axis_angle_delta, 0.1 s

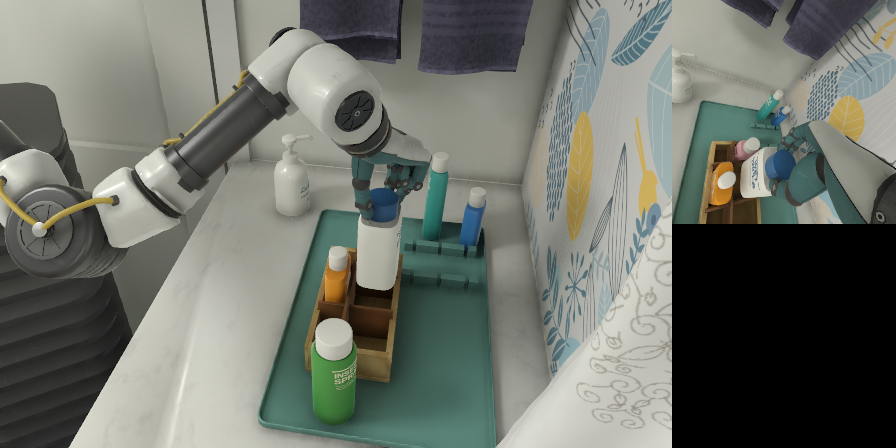R 508 -476 234, 0 0 -100, 94 35 0, 37, tips 15 20 124, 24 72 125, 7 73 125, -10 42 56, -22 42 51. Base. Camera 188 -989 674, 35 70 -62, 90 -44 1

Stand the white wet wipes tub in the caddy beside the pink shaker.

position: -0.4 0.2 -1.2; rotation: 0.02 0.01 1.00 3.0; gripper: 2.3; thumb: 0.0 1.1 -0.2; index: 0.0 -0.6 -0.1; middle: 0.0 -0.5 -0.2; ring: 0.0 0.0 0.0; little: 0.0 0.0 0.0
base: 0.0 0.0 0.0
